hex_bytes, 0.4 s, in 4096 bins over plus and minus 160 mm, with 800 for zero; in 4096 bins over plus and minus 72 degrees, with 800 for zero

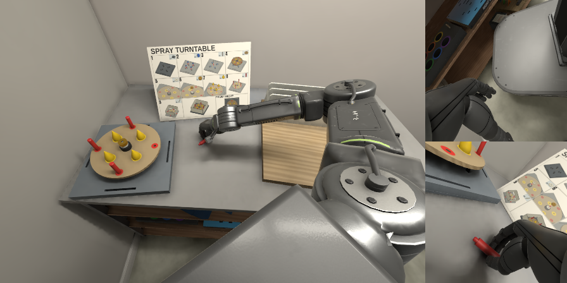R -22 539 438, 0 100 0, -65 0 76, 11, tips 13 29 104, 20 52 105, 6 53 105, -8 33 50, -18 33 45. L -249 943 -164, -14 89 -44, -27 -47 -84, 81, tips 13 10 103, 18 -89 104, 3 -90 105, -11 -90 102, -24 -88 86. Base. Head -32 52. Camera 1375, 0 79 62, 100 0 0

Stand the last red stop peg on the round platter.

8CE8476FD7EE715724FFF7FB8107F780080080080080080080280A7F47FB80D7F5800800800800800800000800800800800800800800800800800800800800800800800800800800800
